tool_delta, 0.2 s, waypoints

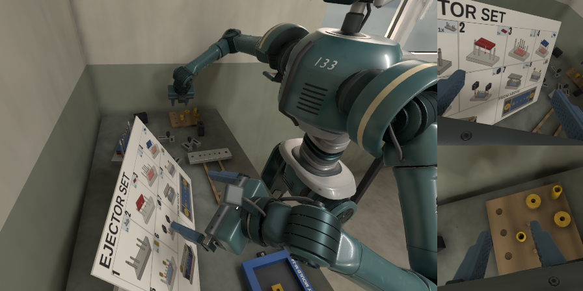R -152 467 979, -16 81 56, 96 1 27, 51. L -14 331 280, -72 40 56, 49 -28 83, 110. Base. Camera 1424, 4 58 81, 100 -7 0

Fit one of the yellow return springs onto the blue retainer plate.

R488508526490500514500 L500500500 B500500500
